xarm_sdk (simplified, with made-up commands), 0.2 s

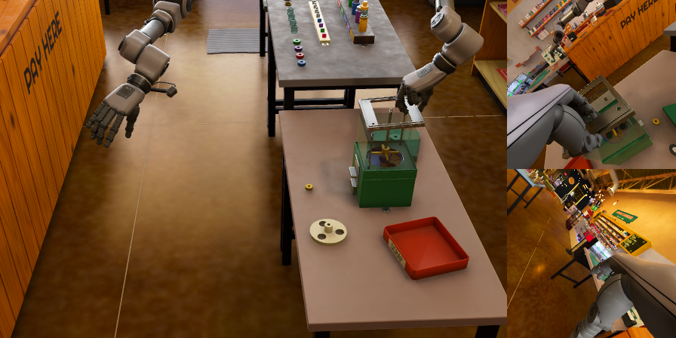R 684 -275 284, 31 -29 -90, 92 -15 37, 96, tips 15 -12 123, 26 105 124, 5 106 125, -16 106 122, -40 102 103. L 381 469 290, 0 1 -100, -26 97 1, 24, tips 14 -28 124, 22 -67 126, 5 -67 125, -12 -43 56, -28 -40 50. Base. Camera 1967 384 1179, -79 -18 -58, -22 98 -1
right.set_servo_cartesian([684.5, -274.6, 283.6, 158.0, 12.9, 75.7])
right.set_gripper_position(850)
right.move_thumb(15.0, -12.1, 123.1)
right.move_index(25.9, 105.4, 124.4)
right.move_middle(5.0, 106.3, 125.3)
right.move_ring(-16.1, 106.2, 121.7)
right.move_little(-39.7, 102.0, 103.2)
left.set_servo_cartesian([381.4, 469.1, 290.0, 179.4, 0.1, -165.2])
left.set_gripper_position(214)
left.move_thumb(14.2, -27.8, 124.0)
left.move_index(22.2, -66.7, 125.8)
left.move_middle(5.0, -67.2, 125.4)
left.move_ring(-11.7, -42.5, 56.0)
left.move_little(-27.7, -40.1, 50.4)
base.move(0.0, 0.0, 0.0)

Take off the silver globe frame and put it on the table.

right.set_servo_cartesian([684.6, -274.2, 283.5, 157.9, 12.9, 75.7])
right.move_thumb(15.0, -12.0, 123.1)
left.set_servo_cartesian([369.0, 451.3, 316.0, 180.0, 0.1, -164.6])
left.set_gripper_position(84)
left.move_thumb(18.4, -61.4, 110.1)
left.move_index(20.2, -45.5, 118.4)
left.move_middle(5.0, -50.9, 118.6)
left.move_ring(-11.6, -42.7, 55.8)
left.move_little(-27.3, -39.5, 50.9)
base.move(0.0, -0.1, 0.0)
